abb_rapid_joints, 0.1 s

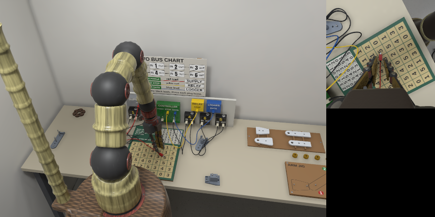R joints -7 28 54 76 -19 28 137, 538 23 67, -7 -16 -98, -92 39 0, 21. Torso joints 355. Base. Camera -543 -373 1264, 74 24 -63, 27 -96 -5
MoveAbsJ [-7.3,28.3,54.2,75.7,-19.1,28.0,137.4], vmax, fine, tool0;
g_MoveTo 21.0;
Set_torso [354.8];
Set_base [0.0,0.0,0.0];

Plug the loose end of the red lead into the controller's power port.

MoveAbsJ [-7.3,28.6,54.2,75.4,-19.0,28.0,137.8], vmax, fine, tool0;
